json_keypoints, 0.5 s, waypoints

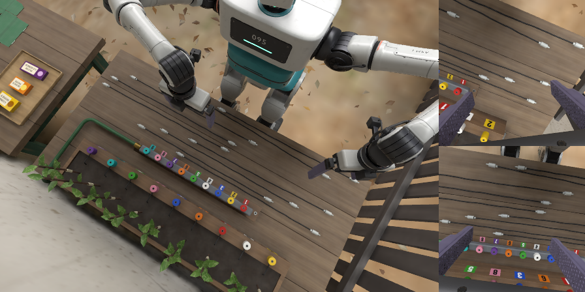R 434 -76 316, 0 0 -100, 0 100 0, 128. L 382 397 290, 15 -3 -99, -50 86 -11, 128. Base. Camera 632 154 1040, -20 -13 -97, -50 86 -2
{"right": {"points": [433.9, -75.8, 435.7, 433.8, -149.7, 315.6, 433.8, -1.7, 315.8]}, "left": {"points": [363.4, 400.9, 409.0, 344.6, 460.3, 282.6, 418.6, 333.2, 298.3]}, "base": [0.0, 0.0, 0.000]}

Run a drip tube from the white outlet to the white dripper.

{"right": {"points": [433.1, -75.5, 436.0, 433.1, -149.5, 316.0, 433.1, -1.5, 316.0]}, "left": {"points": [371.6, 504.2, 348.2, 331.1, 534.1, 216.5, 455.1, 458.1, 244.4]}, "base": [0.0, 0.0, -0.001]}
